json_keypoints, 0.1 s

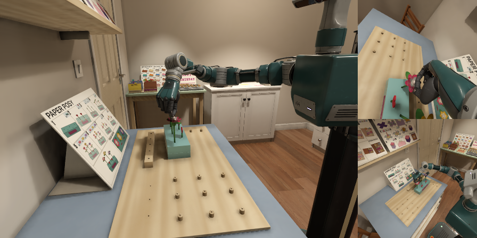R 568 -15 172, -1 -1 -100, 26 97 -1, 0, tips 17 41 106, 20 50 107, 7 45 63, -10 43 56, -22 42 51. Base. Camera 490 691 404, 7 -94 -32, -100 -7 -3
{"arm": {"points": [568.3, -14.1, 292.4, 565.1, -24.6, 172.5, 570.3, -5.3, 172.4], "thumb": [17.4, 41.0, 106.2], "index": [19.6, 50.2, 107.3], "middle": [6.8, 45.1, 62.7], "ring": [-10.0, 42.9, 56.1], "little": [-21.6, 41.6, 51.1]}, "base": [0.0, 0.0, 0.000]}

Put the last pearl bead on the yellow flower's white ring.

{"arm": {"points": [567.8, -13.7, 298.5, 564.6, -24.1, 178.5, 569.8, -4.8, 178.4], "thumb": [18.9, 45.5, 101.7], "index": [20.5, 47.7, 102.3], "middle": [6.3, 44.6, 68.2], "ring": [-10.0, 41.4, 59.1], "little": [-21.1, 40.1, 54.6]}}
